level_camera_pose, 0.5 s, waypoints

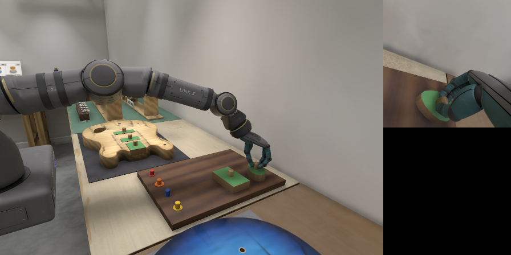R 204 314 599, 4 100 -1, 99 -4 -12, 9, tips 13 29 104, 20 51 105, 5 51 104. Base. Camera 368, 1 32 95, 100 -2 0
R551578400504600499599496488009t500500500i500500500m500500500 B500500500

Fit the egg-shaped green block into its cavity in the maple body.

R547567402504600500600496493000t501509497i499495498m500496499
